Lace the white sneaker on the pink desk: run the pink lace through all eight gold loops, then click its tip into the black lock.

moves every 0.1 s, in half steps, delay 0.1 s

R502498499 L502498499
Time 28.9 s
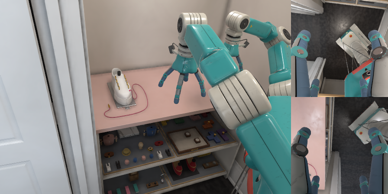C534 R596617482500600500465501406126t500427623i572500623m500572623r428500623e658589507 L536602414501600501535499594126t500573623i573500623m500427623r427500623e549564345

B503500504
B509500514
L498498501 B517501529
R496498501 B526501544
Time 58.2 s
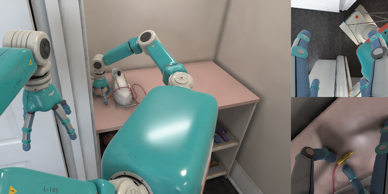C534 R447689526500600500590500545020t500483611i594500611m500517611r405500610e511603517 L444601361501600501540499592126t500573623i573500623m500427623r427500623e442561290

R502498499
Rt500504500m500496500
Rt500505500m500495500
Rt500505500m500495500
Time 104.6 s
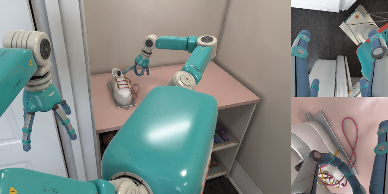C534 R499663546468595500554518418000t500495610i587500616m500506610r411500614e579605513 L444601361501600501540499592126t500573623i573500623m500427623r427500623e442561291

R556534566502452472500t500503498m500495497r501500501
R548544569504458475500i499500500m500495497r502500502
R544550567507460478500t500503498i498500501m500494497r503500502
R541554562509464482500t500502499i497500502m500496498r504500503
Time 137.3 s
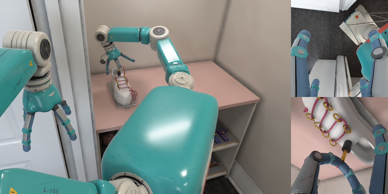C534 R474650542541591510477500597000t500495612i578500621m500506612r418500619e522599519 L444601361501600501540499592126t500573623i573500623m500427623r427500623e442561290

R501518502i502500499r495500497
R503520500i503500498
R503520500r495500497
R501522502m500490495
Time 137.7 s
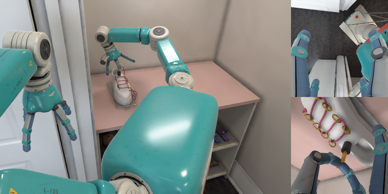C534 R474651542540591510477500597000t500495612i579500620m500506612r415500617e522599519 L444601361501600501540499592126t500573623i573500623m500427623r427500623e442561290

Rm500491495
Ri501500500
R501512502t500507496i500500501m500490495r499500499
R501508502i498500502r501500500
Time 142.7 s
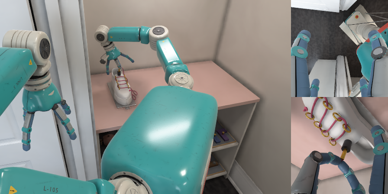C534 R474650542541591510477500597000t500494614i576500622m500506614r424500621e522598519 L444601362501600501540499592126t500573623i573500623m500427623r427500623e442561290

hold
Rt500506494i502500499m500492493r499500499
Rt500499496i509500495m500500496r491500495
Rt500490497i514500492m500510497r485500491
Rt500488498i516500490m500513498r485500491
Rt500489500i513500491r489500492
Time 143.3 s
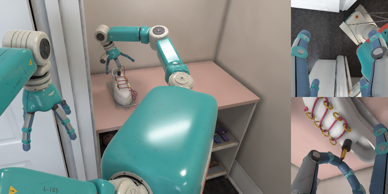C534 R474649542541591510477500597001t500492611i583500618m500507611r417500618e522598519 L444601361501600501540499592126t500573623i573500623m500427623r427500623e442561290

Rr492500494
Ri504500496
Ri502500498
R499492498r499500499
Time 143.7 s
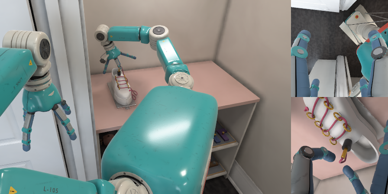C534 R474649542541591510477500597024t500481611i595500610m500518611r405500609e522598519 L444601361501600501540499592126t500573623i573500623m500427623r427500623e442561291

R493478497
R496460488499500506500
R511448473496500512500r499500499
R529438461495500521500
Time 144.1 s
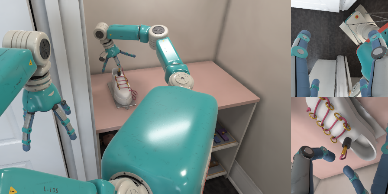C534 R473645541540591509477500597025t500481611i596500608m500519611r405500610e522597519 L444601361501600501540499592126t500573623i573500623m500427623r427500623e442561290

R543434453494500526500
R547432448492500527500
R547432448492500527500
R541442454493500525500
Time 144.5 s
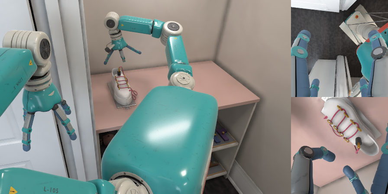C534 R481632532523597506476500597025t500481611i596500608m500519611r405500610e539592519 L444601361501600501540499592126t500573623i573500623m500427623r427500623e442561291

R532458466494502519500
R520472479495502511500
R509486492498500504500
hold
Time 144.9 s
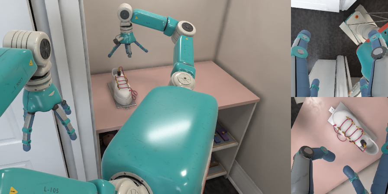C534 R487623524509600502477500597025t500481611i596500608m500519611r405500610e551591518 L444601361501600501540499592126t500573623i573500623m500427623r427500623e442561291

hold
hold
hold
hold
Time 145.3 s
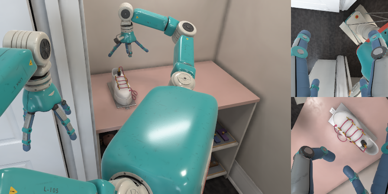C534 R487623524508600502477500597025t500481611i596500608m500519611r405500610e551591518 L444601361501600501540499592126t500573623i573500623m500427623r427500623e442561291

hold
hold
hold
hold
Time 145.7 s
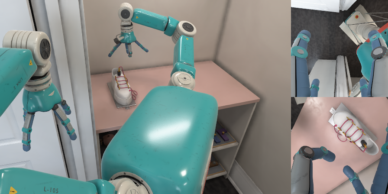C534 R487623524508600502477500597025t500481611i596500608m500519611r405500610e551591518 L444601361501600501540499592126t500573623i573500623m500427623r427500623e442561290

done
